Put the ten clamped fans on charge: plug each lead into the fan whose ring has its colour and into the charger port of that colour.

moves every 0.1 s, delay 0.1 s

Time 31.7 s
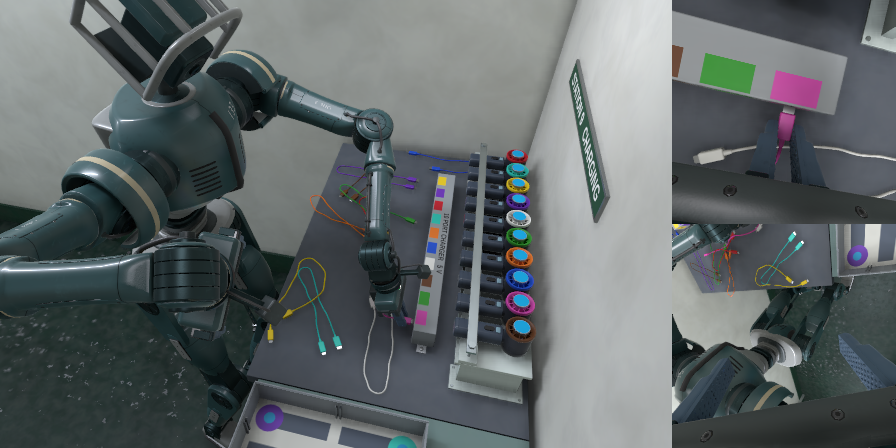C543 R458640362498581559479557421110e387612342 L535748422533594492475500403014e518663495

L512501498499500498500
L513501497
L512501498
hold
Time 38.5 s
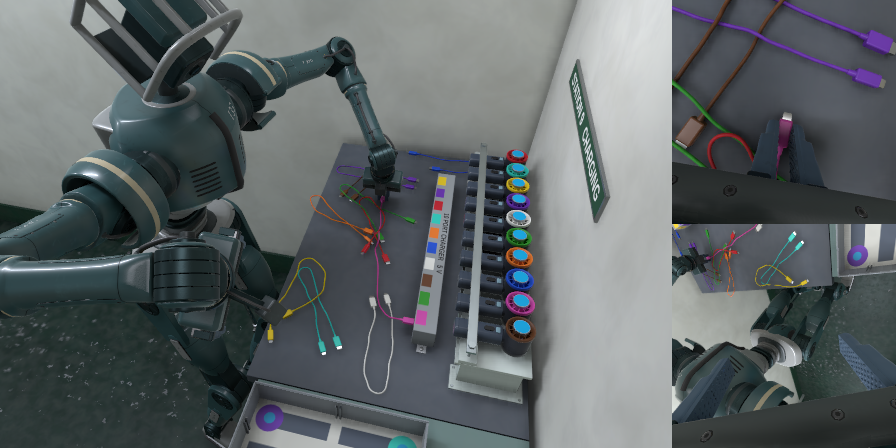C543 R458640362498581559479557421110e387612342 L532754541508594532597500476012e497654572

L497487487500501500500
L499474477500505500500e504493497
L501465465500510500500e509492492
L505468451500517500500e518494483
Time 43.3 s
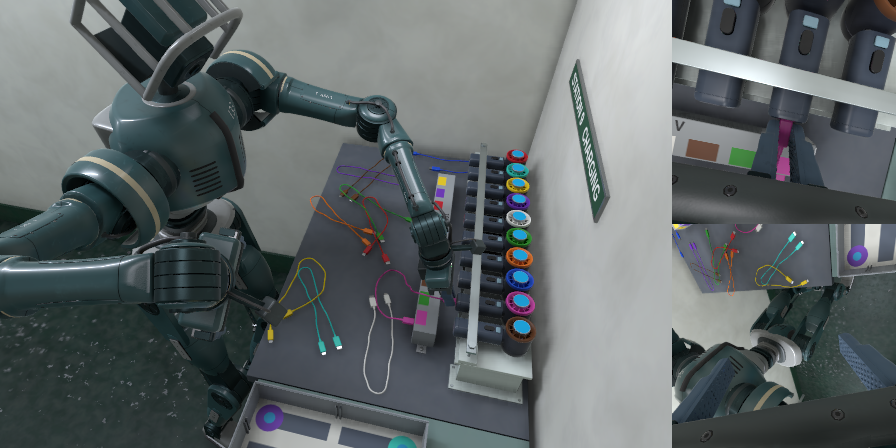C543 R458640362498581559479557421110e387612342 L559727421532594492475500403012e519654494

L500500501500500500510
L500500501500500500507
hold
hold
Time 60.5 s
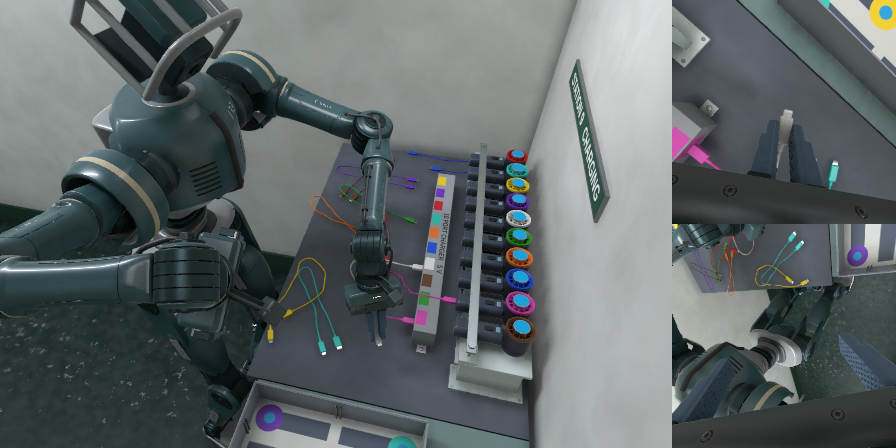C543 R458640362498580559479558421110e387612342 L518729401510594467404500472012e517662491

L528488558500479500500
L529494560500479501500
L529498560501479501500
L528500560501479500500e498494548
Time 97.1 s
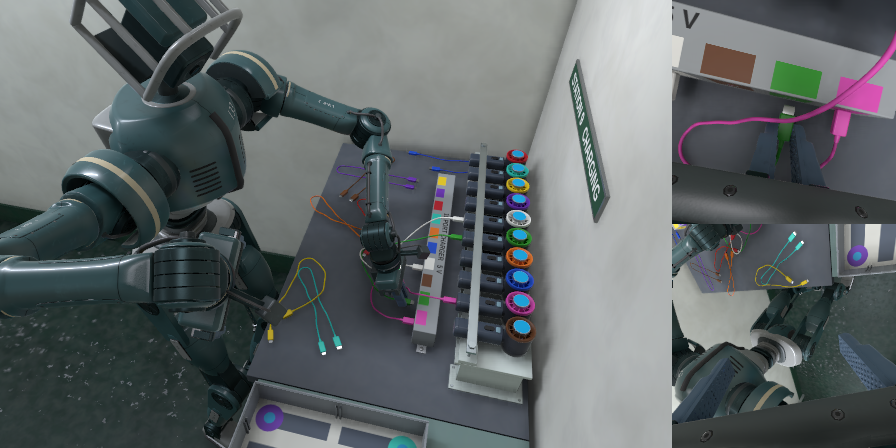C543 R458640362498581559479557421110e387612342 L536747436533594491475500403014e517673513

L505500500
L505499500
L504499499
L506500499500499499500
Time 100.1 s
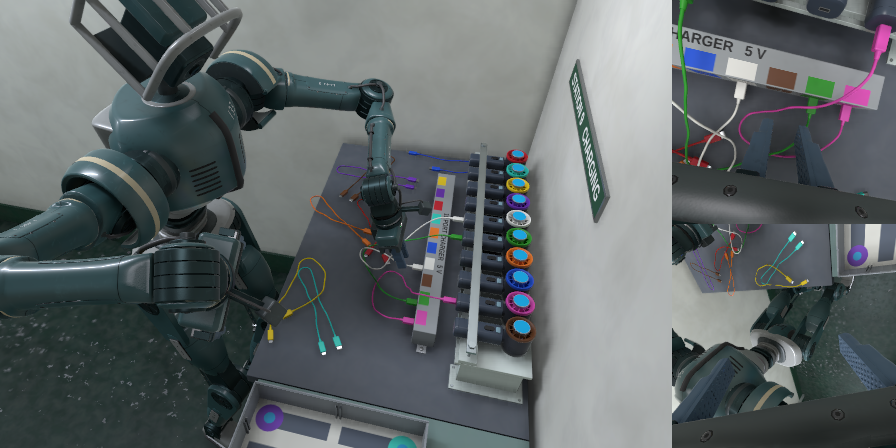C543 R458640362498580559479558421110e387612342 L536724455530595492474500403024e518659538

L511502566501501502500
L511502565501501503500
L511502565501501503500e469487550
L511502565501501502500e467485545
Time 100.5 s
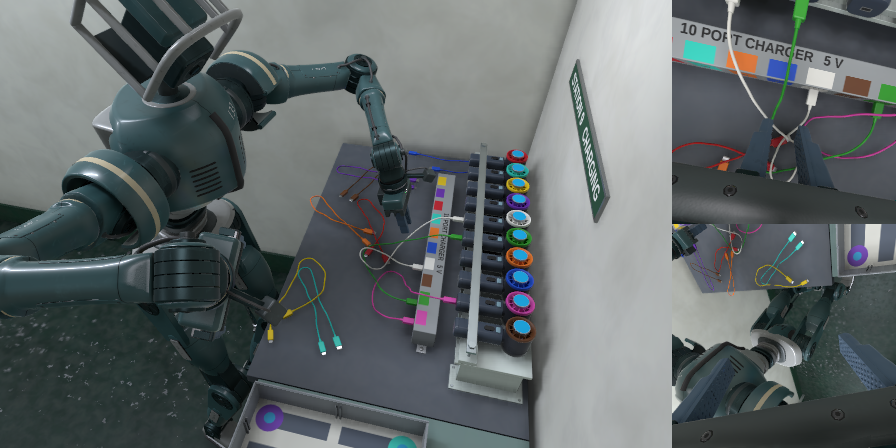C543 R458640362498581559479558421110e387612342 L541724484527596492472500404024e506655562

L511501565501502502500e466486539
L511501564
L511502564501501502500
L511504565501501502500
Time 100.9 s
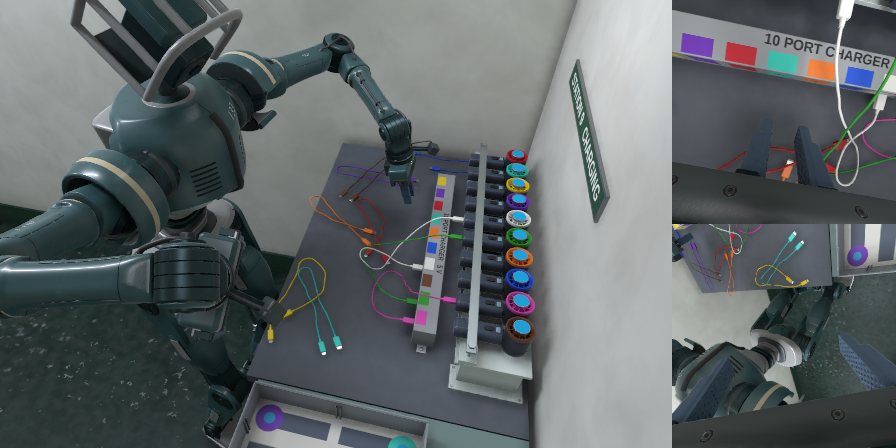C543 R458640362498580559479558421110e387612342 L547725512524597492470500405024e492650578

L510507565501501502500
L509515562501501502500
L508525558501501502500
L506533550502501502500
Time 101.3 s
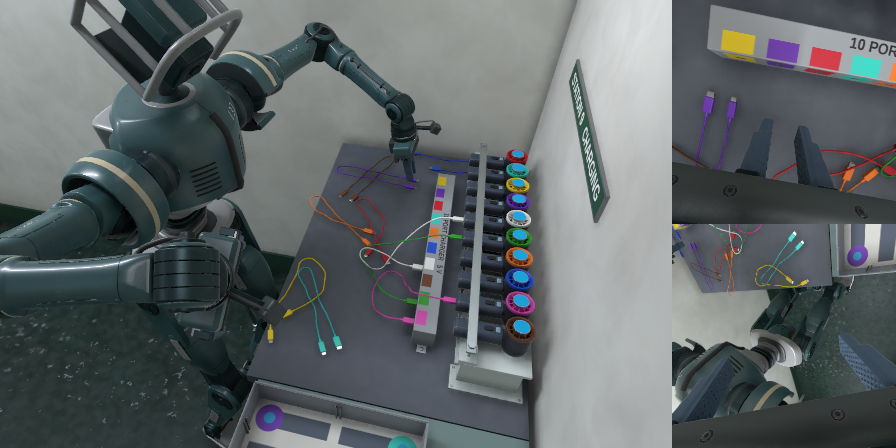C543 R458640362498581559479557421110e387612342 L551728536521598493469499405024e483648583

L504537538
L503534524501501501500
L501525511
L501514503
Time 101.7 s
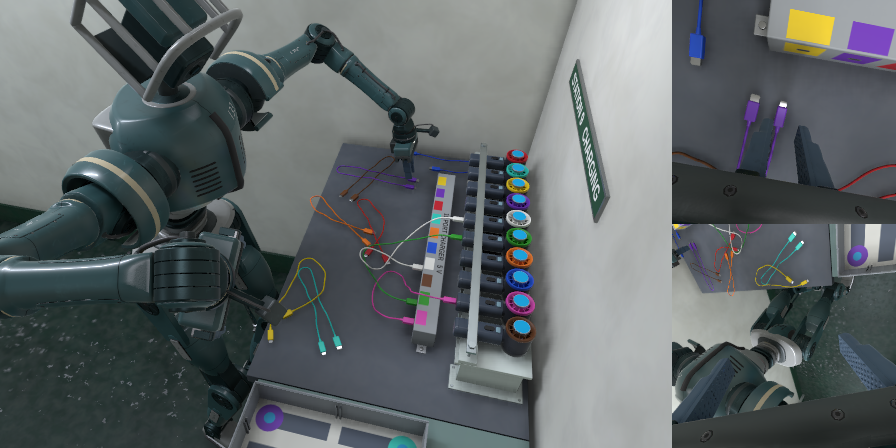C543 R458640362498581559479557421110e387612342 L553743553518598494468500405024e484649583

L500506500
hold
hold
L501506498499500499500
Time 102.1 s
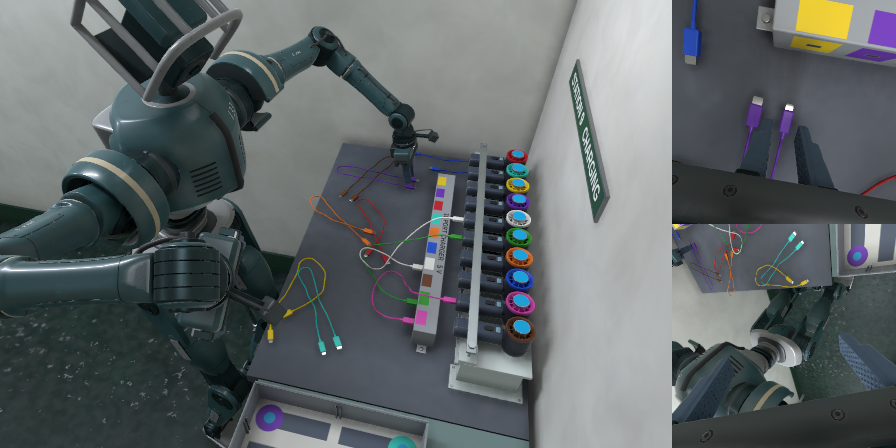C543 R458640362498581559479557421110e387612342 L553747554518598494468500405024e486651582

L502512497
L501515498500501499500
L501515498500501498500
L501511499
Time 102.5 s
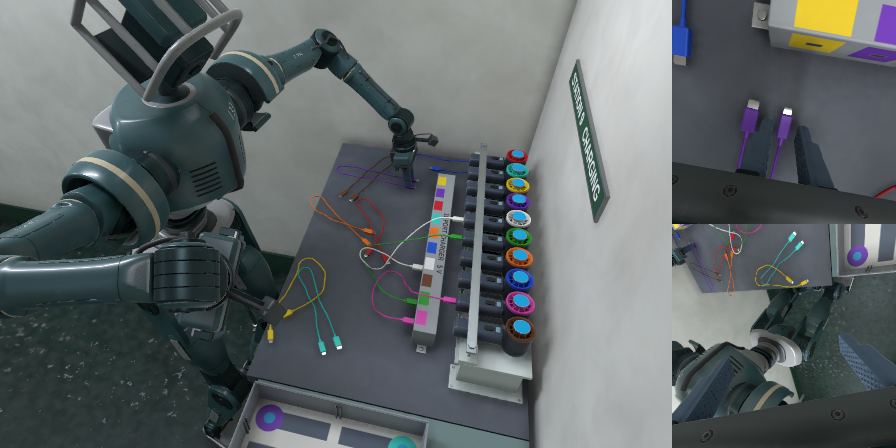C543 R458640362498581559479557421110e387612342 L553751553519598493467500406024e487652580

L500507500500500500476
L500503500
hold
hold
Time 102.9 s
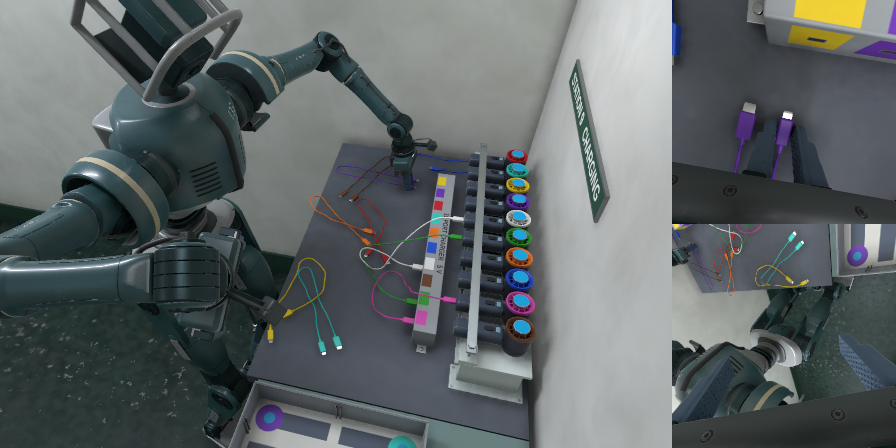C543 R458640362498581559479557421110e387612342 L554755553520598493467500406013e488653579

hold
hold
L496494502
L492485504
L489468507
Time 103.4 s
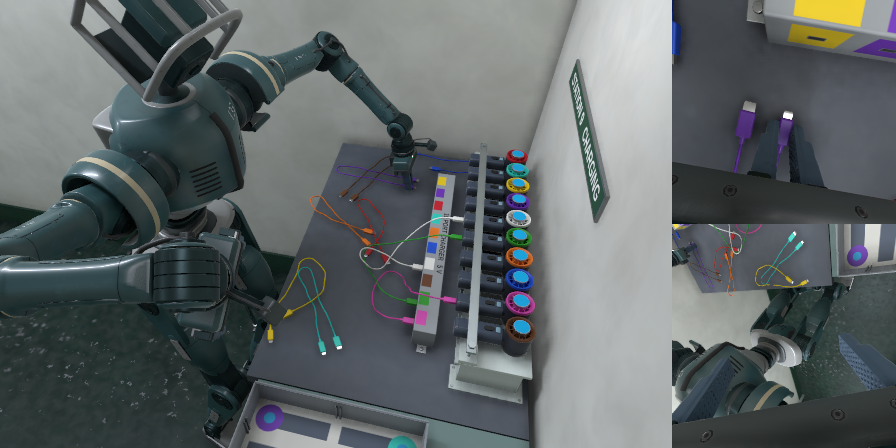C543 R458640362498581559479557421110e387612342 L552753554520598493467500406012e486652581

L488452510
L488442512500499500500
L490437513
L492435514500499500500e467489512
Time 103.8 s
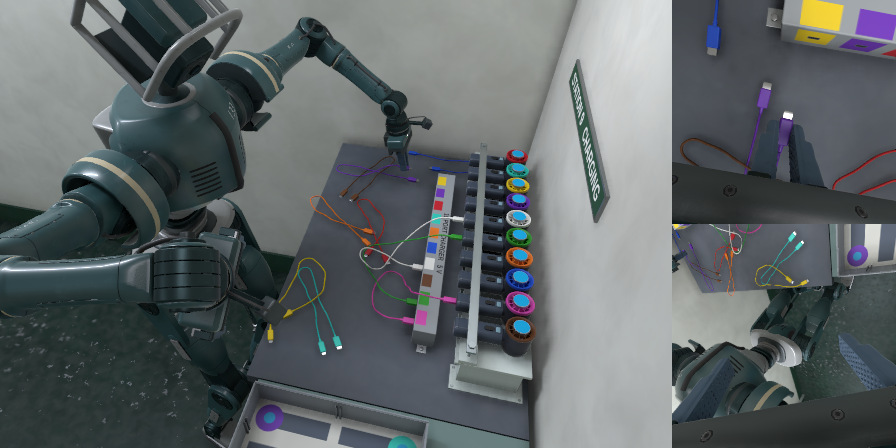C543 R458640362498581559479557421110e387612342 L548731558521598493468500405012e472643588

L493434513e470496509
L494434512500499501500
L495434512500498501500
L496434510
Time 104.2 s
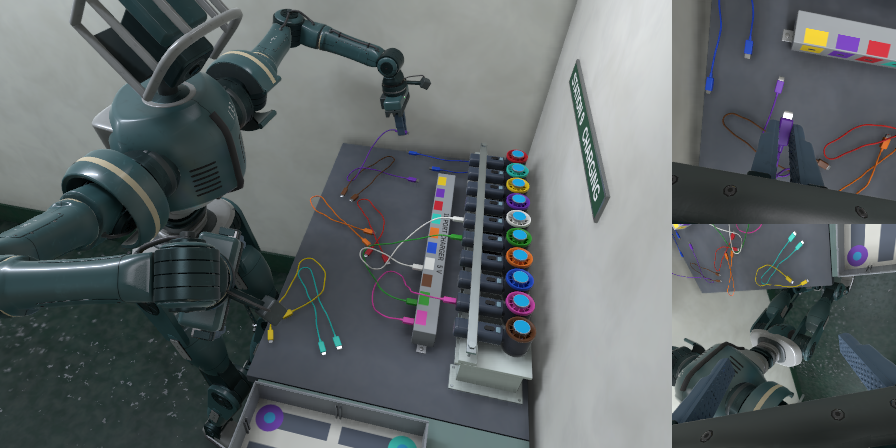C543 R458640362498581559479557421110e387612342 L545706563521598494469501405012e463641591

L497434509
L499433507500499500500
L500433505
L501433502501499497500
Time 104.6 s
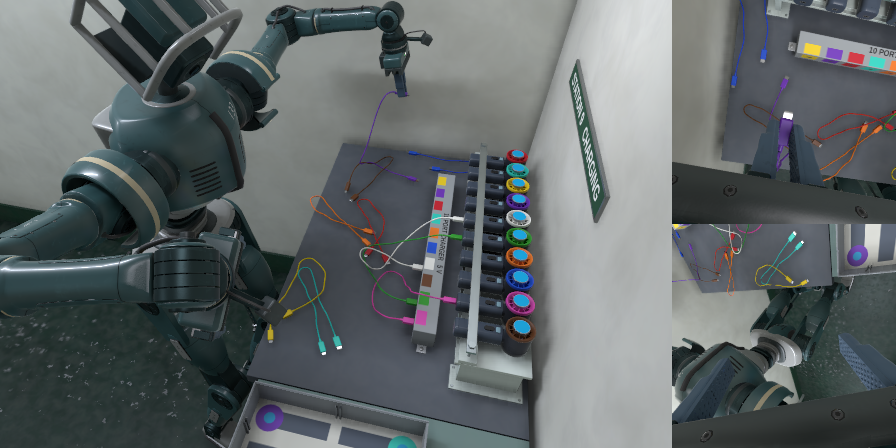C543 R458640362498581559479557421110e387612342 L544677567521598494471501404012e462641591

L503432501503498492500
L504432499506498486500
L504435498508499482500
L503453498507499485500
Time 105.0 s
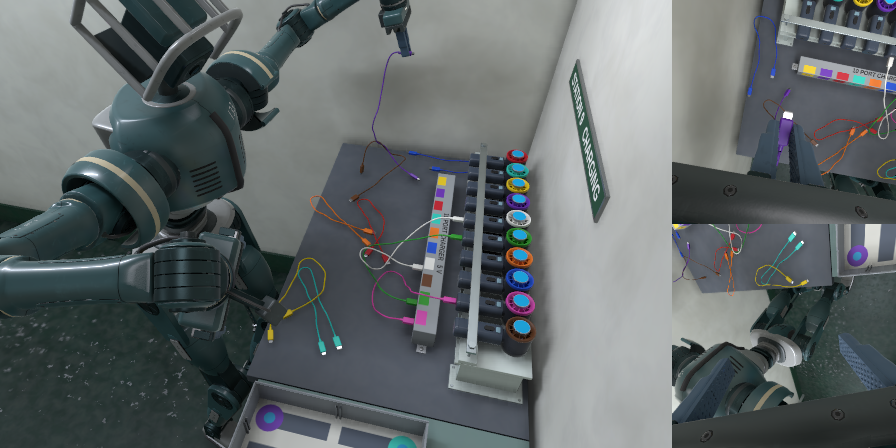C543 R458640362498581559479557421110e387612342 L545644568536593501474511404012e472641588

L503473498504499490500
L503483499503500493500
L502484499503500493500
L501483499503500493500
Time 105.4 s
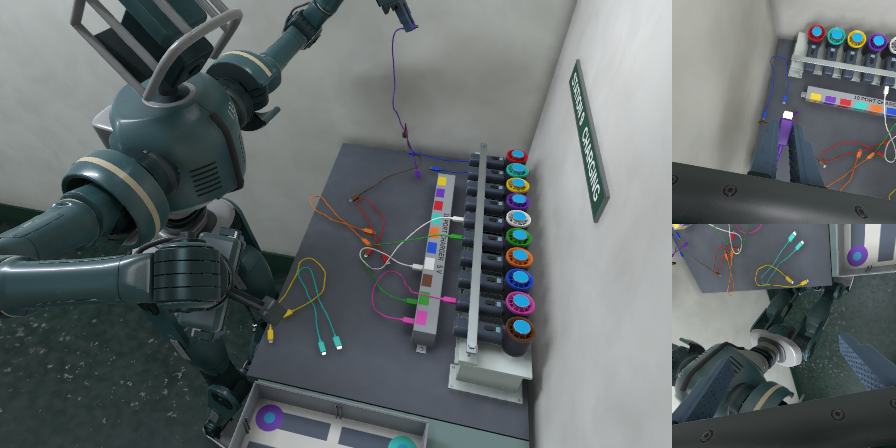C543 R458640362498581559479557421110e387612342 L546632568550587507477521405012e475641587

L501483499503500494500
L501484499502500494500
L501484499502500494500e503498497
L501485500502499494500e504498498
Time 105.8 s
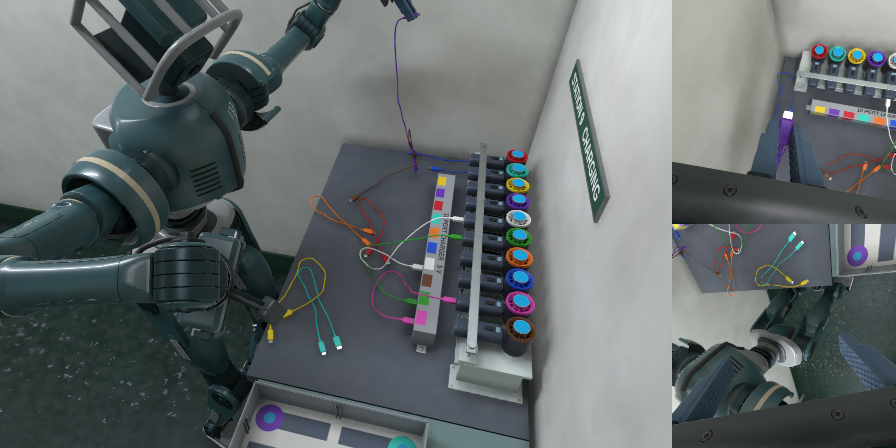C543 R458640362498581559479557421110e387612342 L546624567558581510479526406012e478641586

L501488499502499495500e506500497
L501489499502500496500e507501497
L501488499502500496500e506501497
L501488499502500496500e505502497
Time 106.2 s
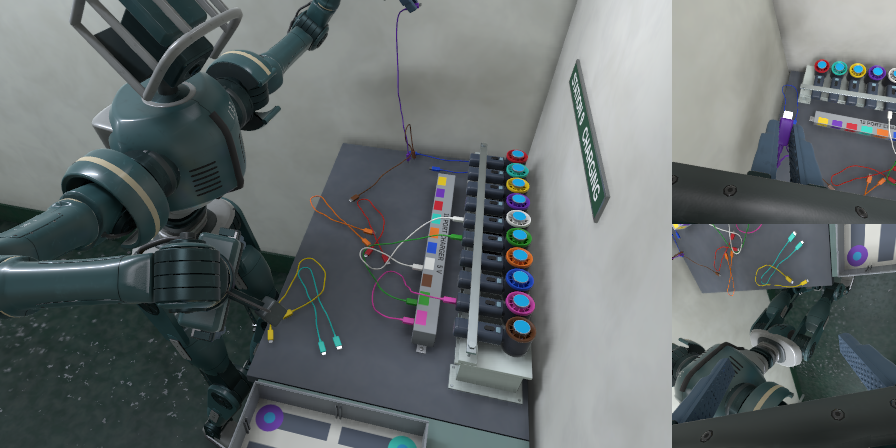C543 R458640362498581559479557421110e387612342 L546619567563576512482530407012e480640585

L500489499502500496500e504503498
L500489499502500496500e504502498
L500489499502500496500e505502497
L501489499502500496500e504501498
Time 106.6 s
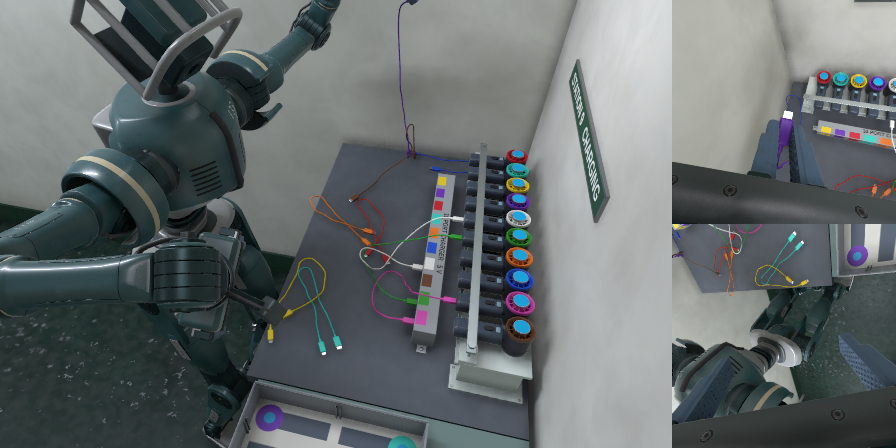C543 R458640362498581559479557421110e387612342 L547615566568572514484534407012e481640584

L501489499501500497500e505500498
L500489500501499497500e504499498
L500489500502499496500e503498498
L501481499503500493500e508497496
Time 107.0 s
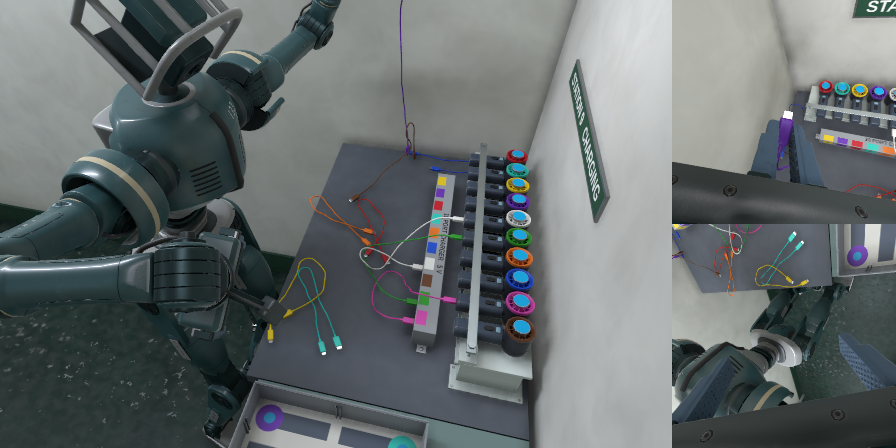C543 R458640362498581559479557421110e387612342 L547609566573567516487537408012e483639583

L502460498506500485500
L503441497508500480500
L503432497507500482500
L505441497504500488500
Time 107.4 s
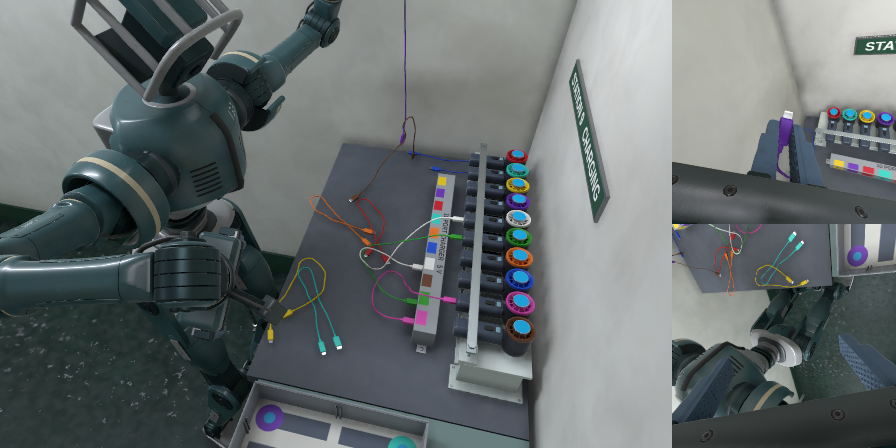C543 R458640362498581559479557421110e387612342 L548594565584551520494545411012e488635579

L509469501502500494500
L511503505500500499500
L510537509498499505500
L507559509496499512500
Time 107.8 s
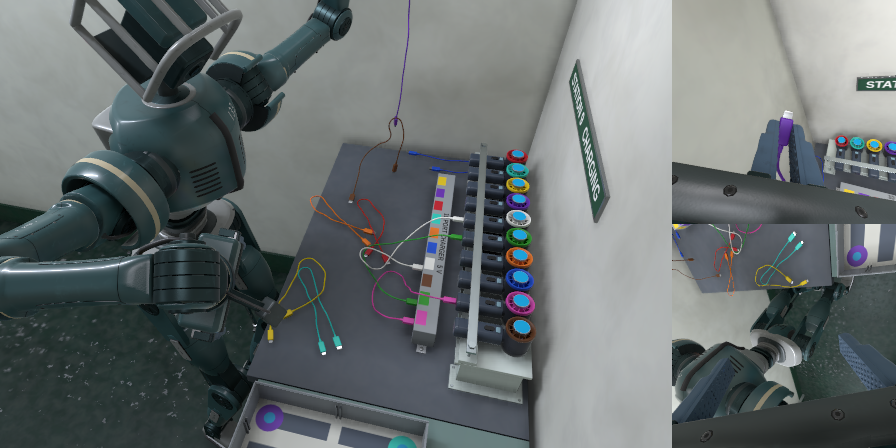C543 R458640362498581559479557421110e387612342 L551580565589541522499549413012e494629573

L506568507492500520500
L506569504489501525500e418464533
L507569500489501526500e430461527
L506573490489501530500
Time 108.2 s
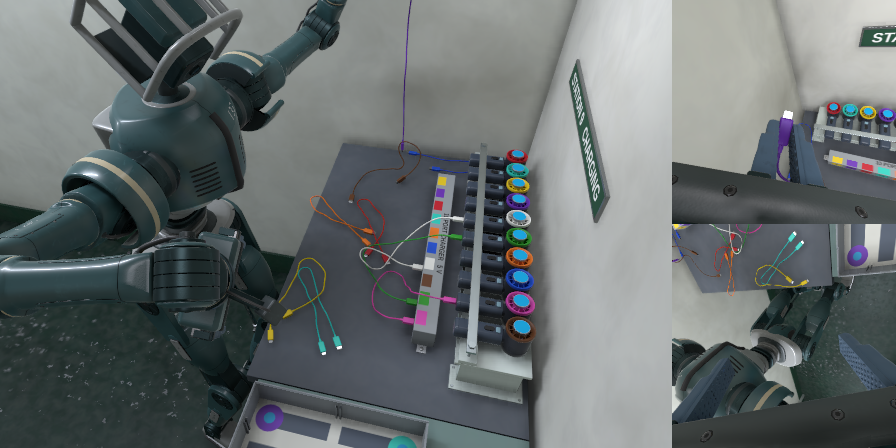C543 R458640362498580559479558421110e387612342 L555609571576563516489536408012e482641584

L507582474488502536500
L511591458486503541500
L514600447485503543500
L516606439485503542500
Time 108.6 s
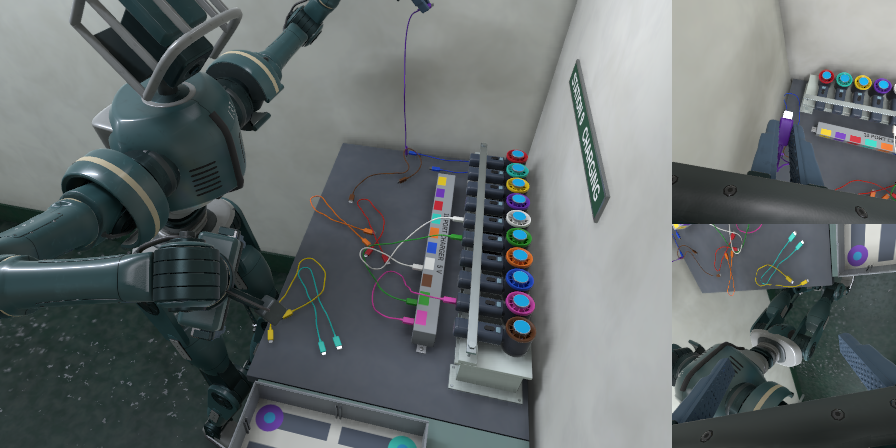C543 R457640362498581559479557421110e387612342 L555626572561579509483525405012e475638587

L515607432487502537500
L514605428489501530500
L513600427492500521500
L511592431495500513500
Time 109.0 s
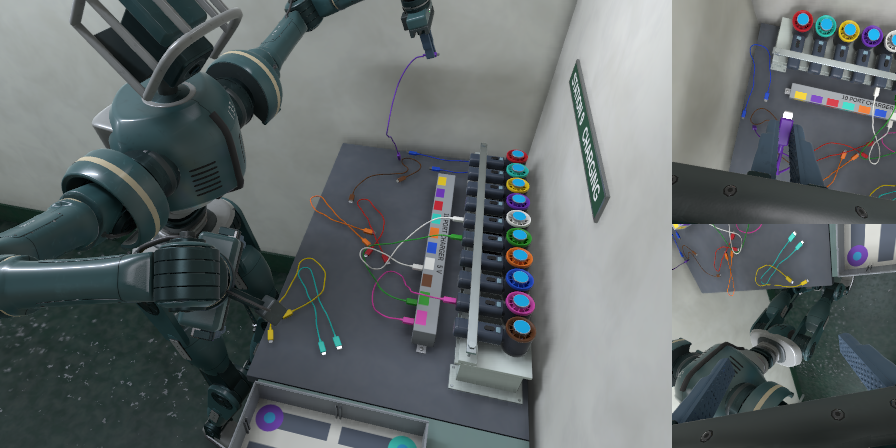C543 R458640362498581559479557421110e387612342 L560652556532595498475507403012e477627584

L508579439
L507562451
L507552458
L508553459
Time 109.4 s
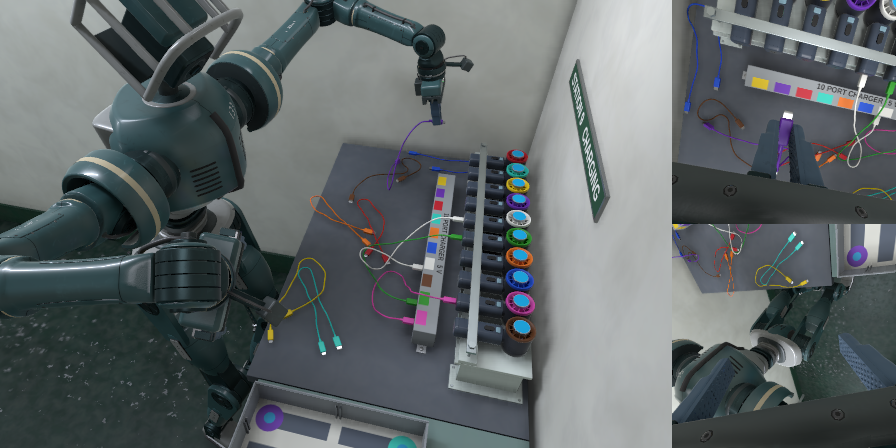C543 R458640362498581559479557421110e387612342 L564688528520598495475500403012e493618570

L509554459
L510554461
L511553466
L513550473
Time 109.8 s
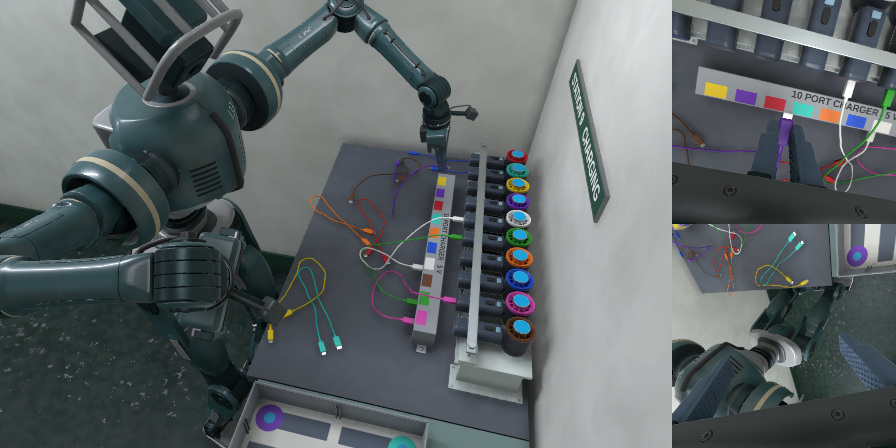C543 R458640362498581559479557421110e387612342 L567710511520598495475500403012e508620553

L516541484
L517531493e516517477
L515518498500500500500e511508479
L511507499e507500482
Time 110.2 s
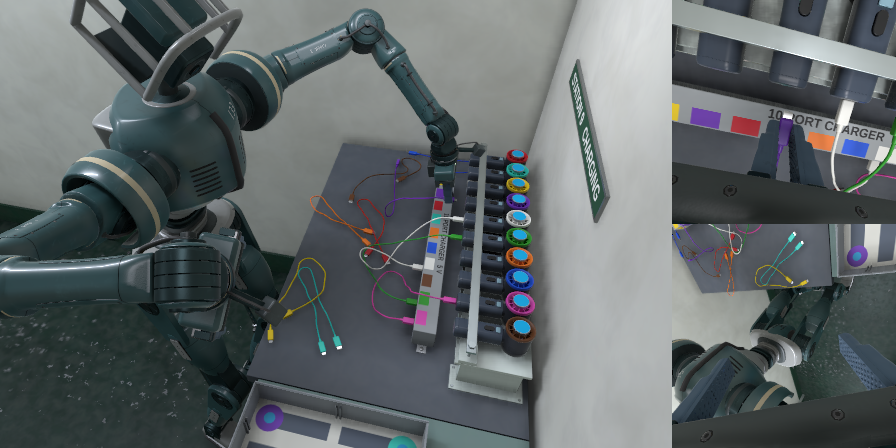C543 R458640362498581559479557421110e387612342 L574727504520598495475500403012e516627542

L506501500e503497490
hold
hold
hold
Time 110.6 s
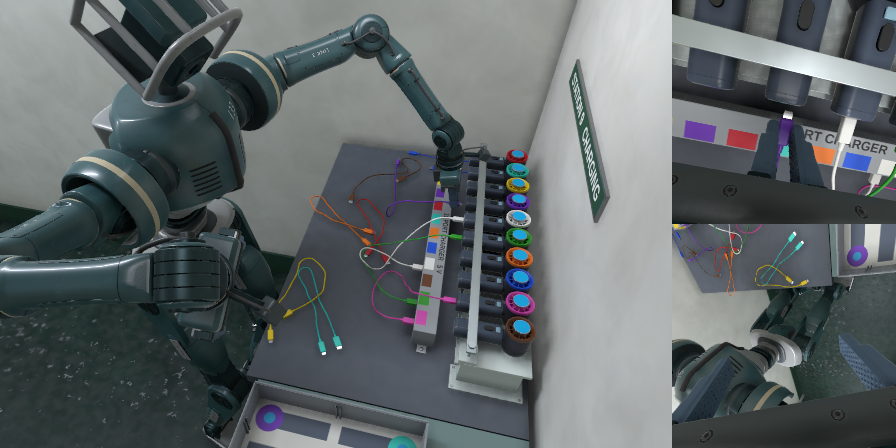C543 R458640362498581559479557421110e387612342 L576728504521598495476500403012e517626539

L500499501
L499499505 B500500497
L498500510500499500500 B500500492
L497500514500497500500 B500500488
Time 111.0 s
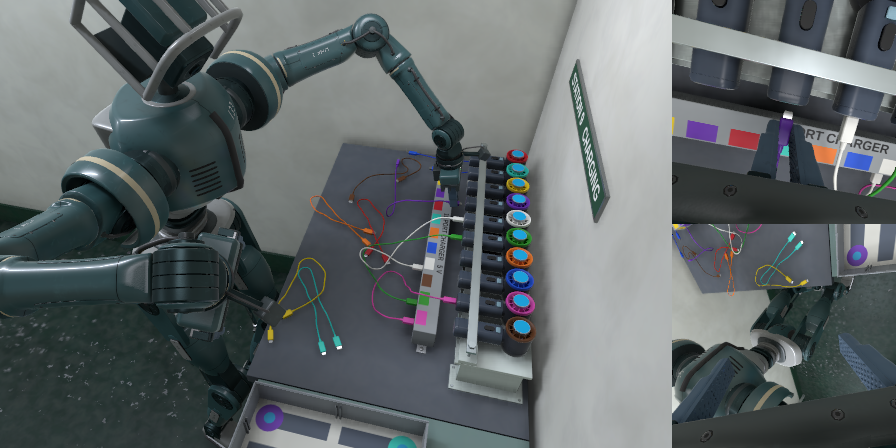C543 R457640361498581559478557421110e386612342 L576728504520598495475500403012e517626540

L496500518500496500500 B500500485
L495500522500496500500 B500500482
L494500523500497500500 B500500480
L495500523500496500500 B500500480
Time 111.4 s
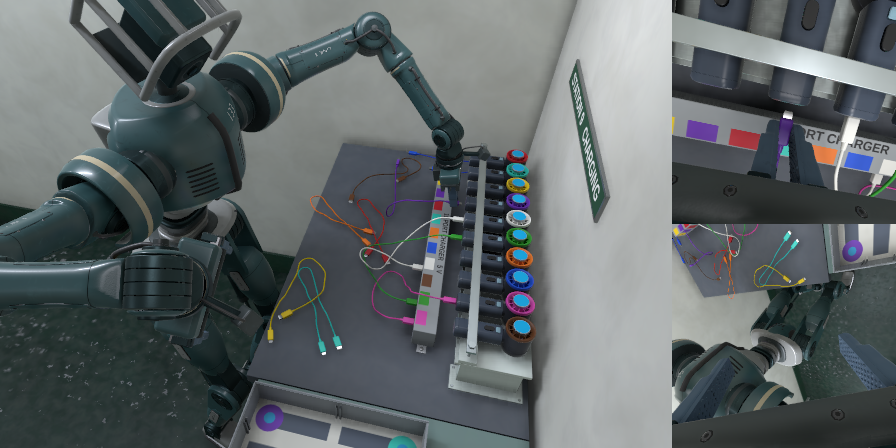C543 R451640359501581559474557423110e379612344 L576728504521598494475500403012e518625540

L495500521500496500500 B500500481
L496500518500497500500 B500500484
L497500514500498500500 B500500487
L498500510501498500500 B500500491
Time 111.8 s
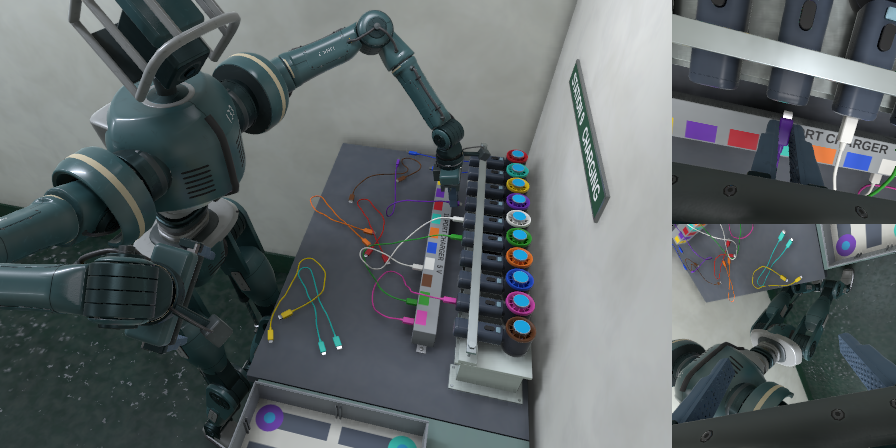C543 R445640357504581559470557424110e373612345 L576728504521598494475500403012e519624540

L499500505
L500500502500500500500
hold
L500500500
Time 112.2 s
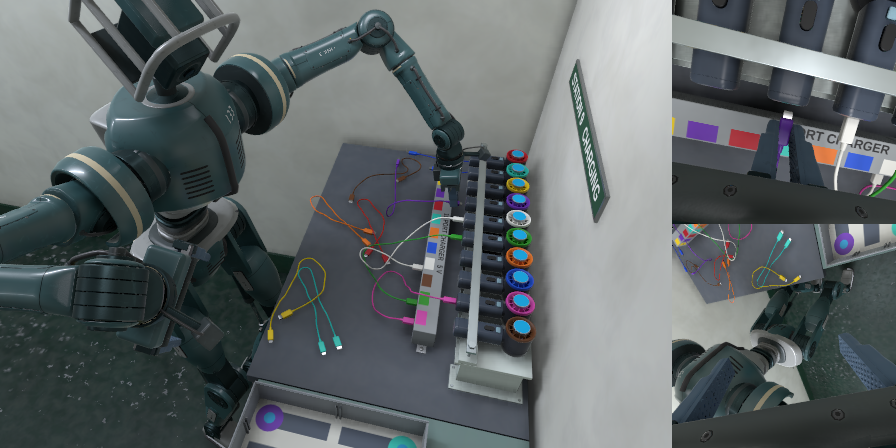C543 R444640357505581559469557424110e372612346 L576728504521598495475500403012e519624540

hold
hold
hold
L502500502
L503500503
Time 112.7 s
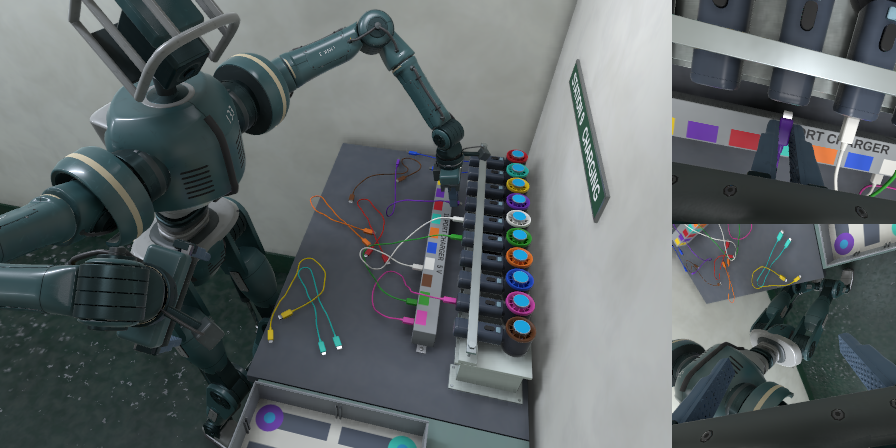C543 R444640357505581559469557424110e372612346 L576728504521598495475500403012e519624540

L504500502
L504500500
L503500499
L503500499
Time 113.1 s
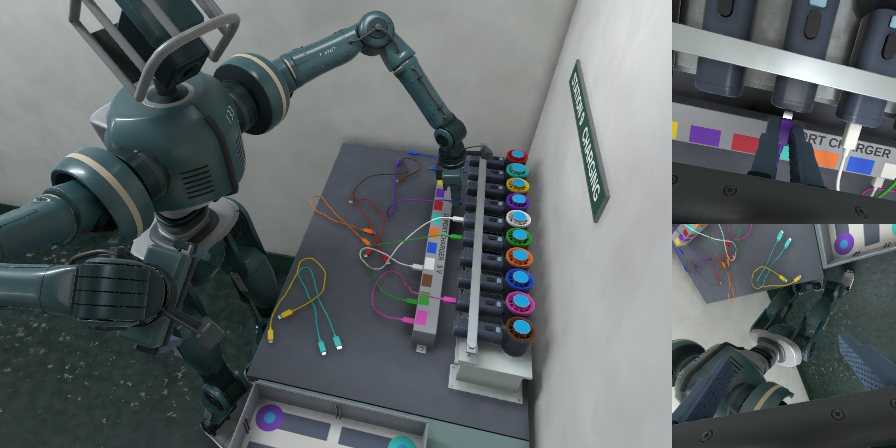C543 R444640357505581559469557424110e372612346 L578728505521598495475500403012e519625540

L504500499
L506500498
L508500498500500499500
L509500497499500498500
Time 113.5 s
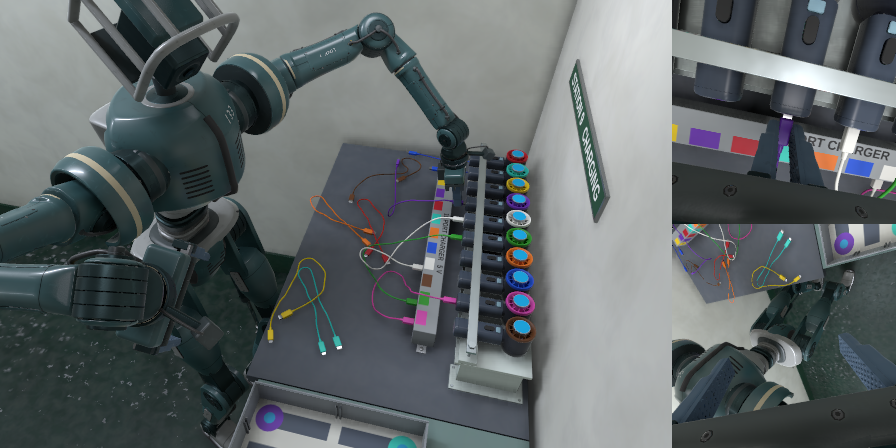C543 R444640357505581559469557424110e372612346 L579727504520598495475500403012e520626540

L510501497
L511501497
hold
hold
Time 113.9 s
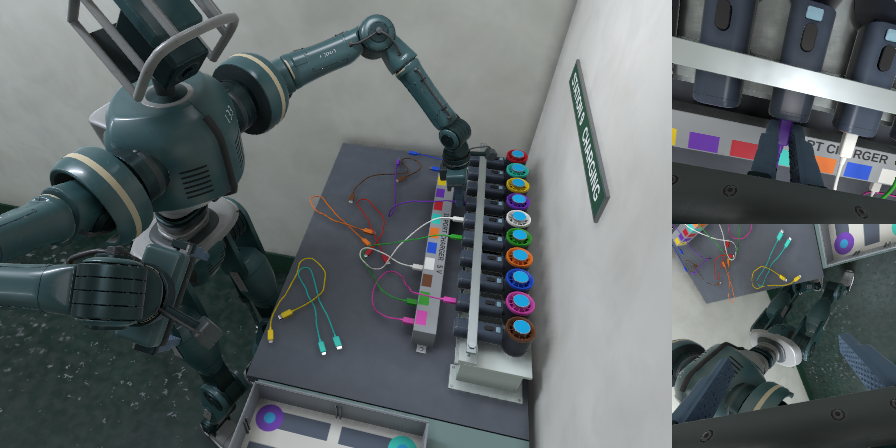C543 R444640357505581559469557424110e372612346 L580727504520598495476500403012e520626539

L504500499
L500500500500500499500
hold
hold
hold
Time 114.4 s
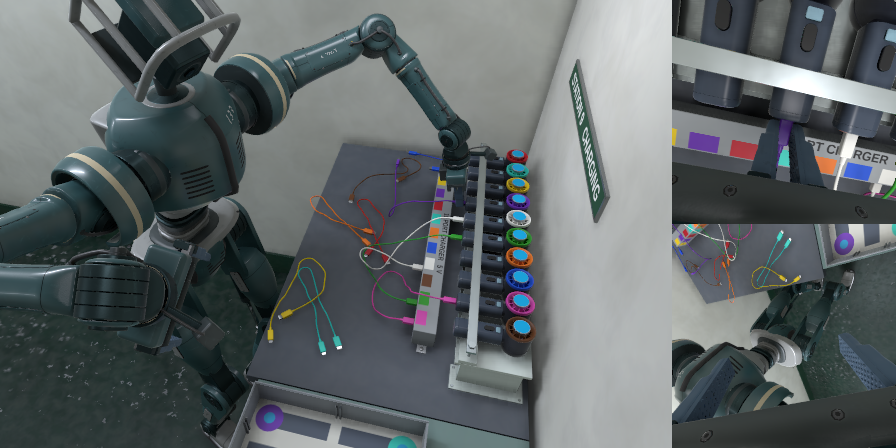C543 R445640357505581559469557424110e372612346 L580727504521598495476500403012e520626539

L500500500500501500510
L500500500500501500507
hold
hold
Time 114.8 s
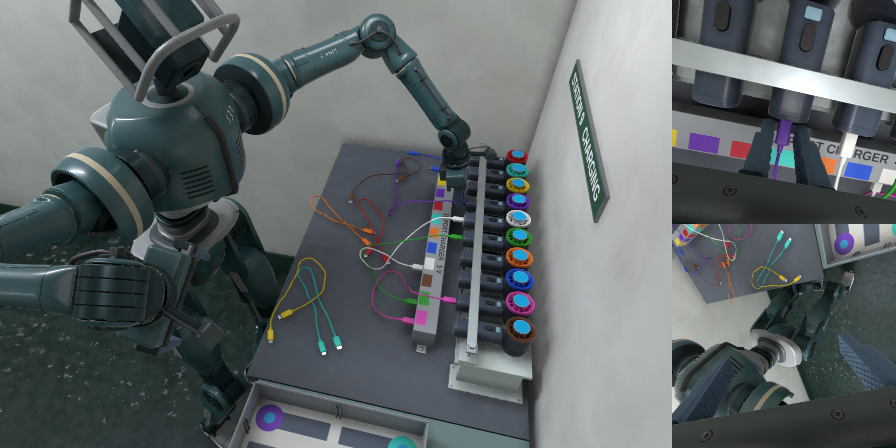C543 R444640357505581559469557424110e372612346 L580727504521598495475500403019e520626539

L499497500500500500509
L497491501
L492481504500498500500
L486471509500496499500
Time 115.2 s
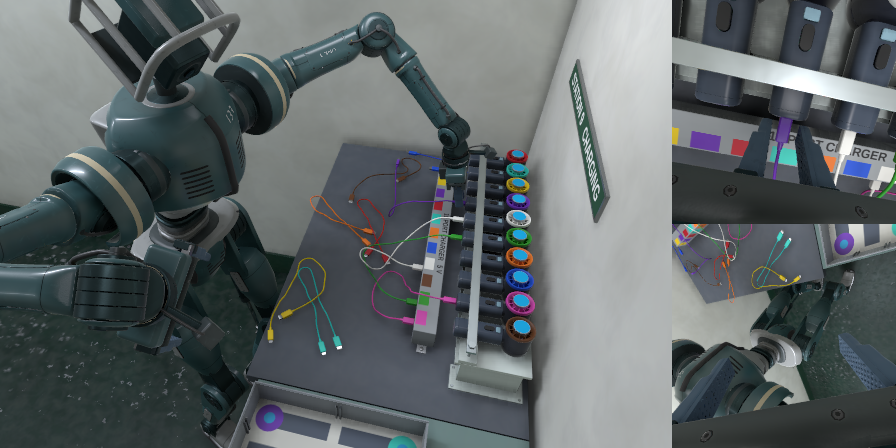C543 R445640357505581559469557424110e372612346 L579725505521598495475500403028e518623542

L481469514500493498500
L478474517499489496500e476477523
L480482516499489496500e479480517
L486489511500492497500
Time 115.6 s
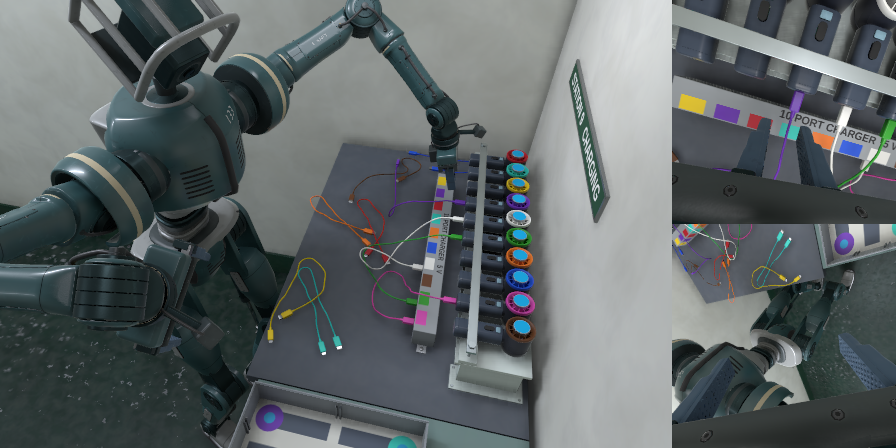C543 R444640357505581559469557424110e372612346 L572714510525597496485500401028e511616550

L493495506500495499500
hold
L500500501
L500500501500500500500
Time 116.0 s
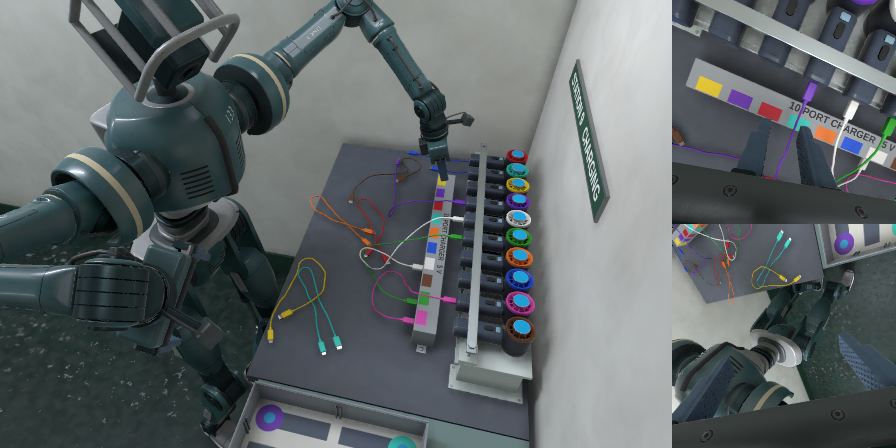C543 R444640357505581559469557424110e372612346 L568711513528596498493500400028e507612552

L500500500
hold
hold
L500500501500499500500
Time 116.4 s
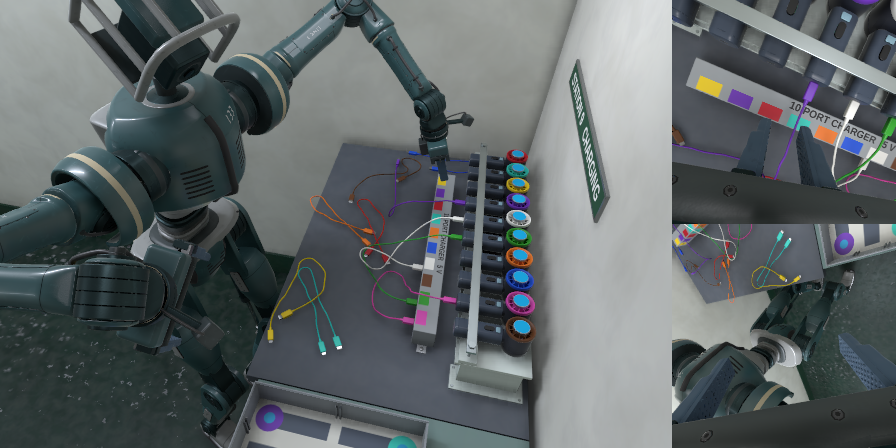C543 R444640357505581559469557424110e372612346 L568711513528596498494500400028e507612553

L500501502500498500500e499506506
L501502504499497500500e498513512
L502504506498496500500e497518516
L503504508498494499500e495520518
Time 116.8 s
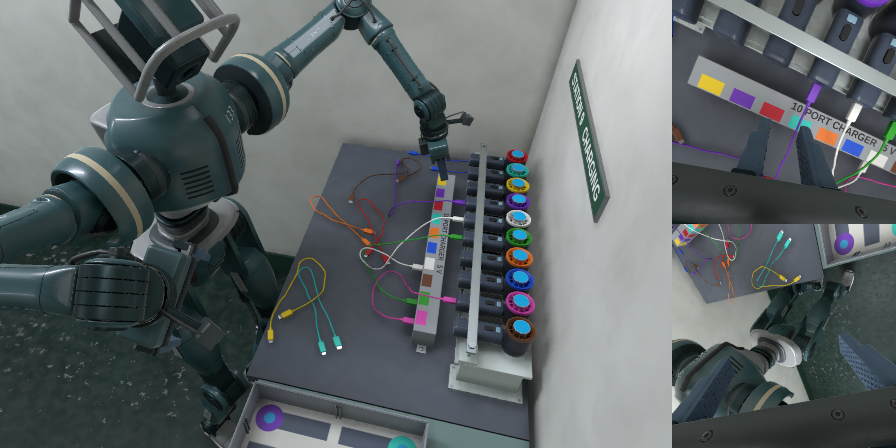C543 R444640357505581559469557424110e372612346 L568711514528596498498498400028e506616557

L503504511499492499500e494525520
L503504515499490499500e491529522
L504505520498488499500e488533523
L504505524498486498500e486539523
